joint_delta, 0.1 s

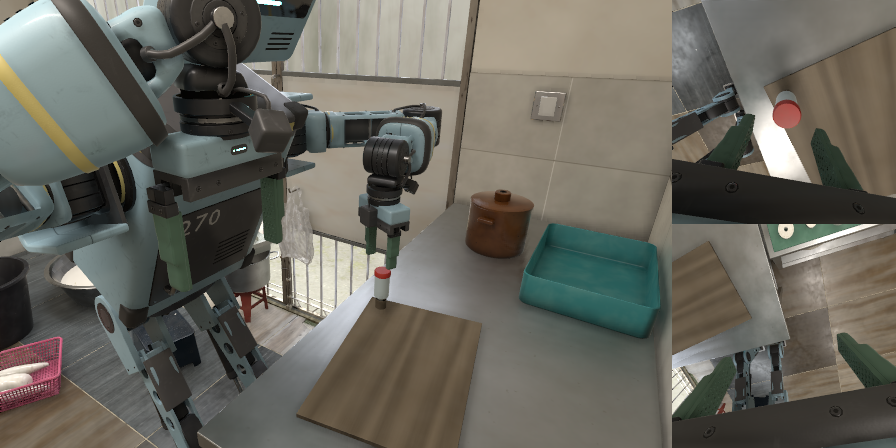R joints 132 49 -71 108 110 -115 65, 432 -250 346, 0 0 -100, 0 -100 0, 110. L joints 118 51 -91 134 91 -89 147, 365 190 134, 0 0 -100, 90 -43 0, 62. Torso joints 408. Base. Camera 734 -499 540, -53 75 -40, 82 58 1

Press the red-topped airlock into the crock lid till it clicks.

R500500500500500500500500 L493498497500490505494500 B500500500
